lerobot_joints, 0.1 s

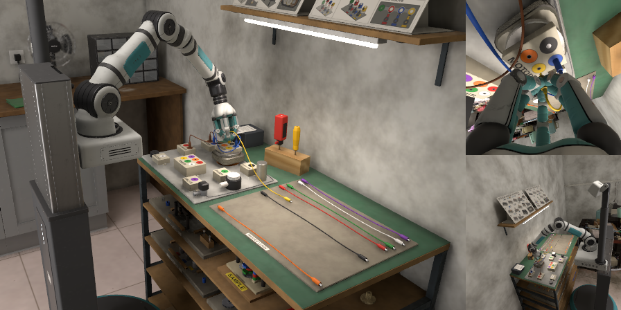R joints -21 48 85 -28 58 120, 636 118 126, 3 -42 -91, 15 -90 42, 5, tips 0 -9 141, 9 -3 145, 8 8 144, -8 9 144, -10 -4 146. Torso joints 750. Base. Camera -353 -1459 817, 50 78 -38, 85 -53 2
{"j1.pos": -21.3, "j2.pos": 47.9, "j3.pos": 85.4, "j4.pos": -28.1, "j5.pos": 57.9, "j6.pos": 120.0, "grip.pos": 3, "thumb_x.pos": 0.0, "thumb_y.pos": -9.0, "thumb_z.pos": 141.0, "index_x.pos": 9.3, "index_y.pos": -3.5, "index_z.pos": 145.5, "middle_x.pos": 8.0, "middle_y.pos": 7.7, "middle_z.pos": 144.4, "ring_x.pos": -8.2, "ring_y.pos": 8.6, "ring_z.pos": 143.9, "little_x.pos": -9.7, "little_y.pos": -3.7, "little_z.pos": 146.3, "t1.pos": 750.1, "forward.pos": 0.0, "left.pos": 0.0, "turn_left.pos": 0.0}

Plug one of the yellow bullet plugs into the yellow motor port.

{"j1.pos": -20.8, "j2.pos": 48.0, "j3.pos": 86.3, "j4.pos": -27.6, "j5.pos": 56.0, "j6.pos": 119.8, "grip.pos": 16, "thumb_x.pos": 0.0, "thumb_y.pos": 0.2, "thumb_z.pos": 135.7, "index_x.pos": -30.6, "index_y.pos": 13.5, "index_z.pos": 96.5, "middle_x.pos": -21.9, "middle_y.pos": -21.3, "middle_z.pos": 101.5, "ring_x.pos": 21.7, "ring_y.pos": -21.4, "ring_z.pos": 98.9, "little_x.pos": 34.2, "little_y.pos": 10.5, "little_z.pos": 93.4, "t1.pos": 750.0, "forward.pos": 0.0, "left.pos": 0.0, "turn_left.pos": 0.0}
